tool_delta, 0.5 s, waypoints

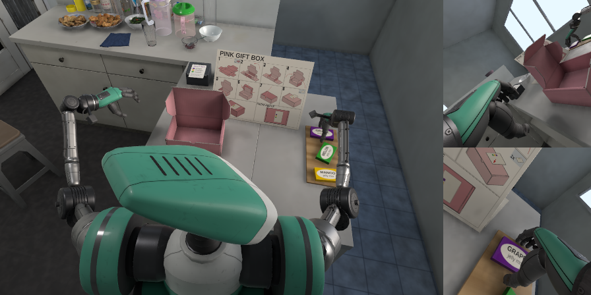R 469 848 813, 0 100 1, 22 -1 97, 76, tips 15 1 124, 21 92 126, 4 92 125, -13 93 122, -28 92 108. L -351 711 803, 40 84 36, -63 54 -56, 65, tips 15 -7 124, 21 -86 126, 4 -87 125, -13 -87 122, -27 -89 109. Base. Camera 1672, 2 76 64, 100 -2 0

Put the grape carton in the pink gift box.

R500499500500500500472t500514500i500485500m500486500r500487500l500487501 L500500500500500500499m500499500r500500500l500500500 B500500500
